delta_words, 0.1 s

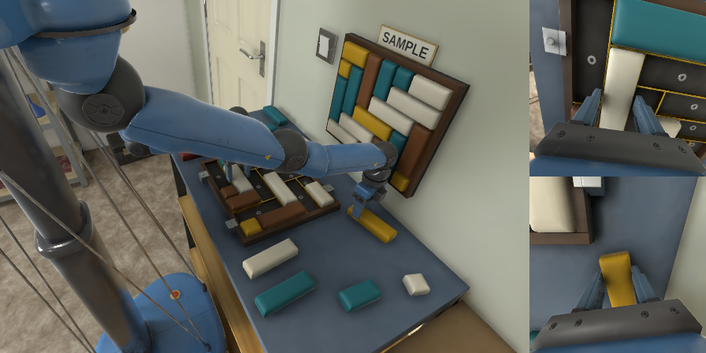R 341 709 651, 0 100 0, 78 0 62, 48. L -65 696 789, -1 100 0, 88 0 47, 58. Base. Camera 741, 3 66 75, 100 -4 0

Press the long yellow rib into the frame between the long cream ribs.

R up 10 close 10 L up 7 tipright 1 B500500500
